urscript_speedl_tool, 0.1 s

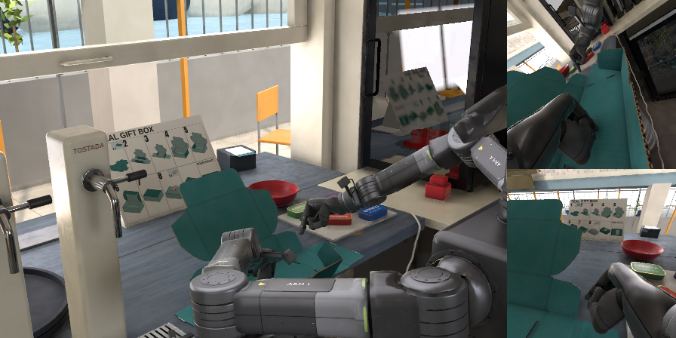R 127 685 1533, -57 77 -28, -60 -16 78, 0, tips 21 44 80, 18 47 124, 6 43 74, -10 40 66, -23 39 60. L 22 714 1274, 6 98 19, -32 19 -93, 0, tips 21 -44 80, 17 -46 124, 6 -43 75, -10 -40 66, -22 -39 60. Base. Camera 729, -1 31 95, 100 2 0

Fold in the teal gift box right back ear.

speedl(in_tool([-0.006, 0.013, 0.013, 0.00, 0.00, 0.00]), a=5) # right
rq_move(255) # right
set_thumb([0.000, 0.000, 0.000]) # right
set_index([0.000, 0.000, 0.000]) # right
set_middle([0.000, 0.000, 0.000]) # right
set_ring([0.000, 0.000, 0.000]) # right
set_little([0.000, 0.000, 0.000]) # right
speedl(in_tool([-0.005, -0.003, 0.004, 0.00, 0.00, 0.00]), a=5) # left
rq_move(255) # left
set_thumb([0.000, 0.000, 0.000]) # left
set_index([0.000, 0.000, 0.000]) # left
set_middle([0.000, 0.000, 0.000]) # left
set_ring([0.000, 0.000, 0.000]) # left
set_little([0.000, 0.000, 0.000]) # left
set_base([0.000, 0.000, 0.00])
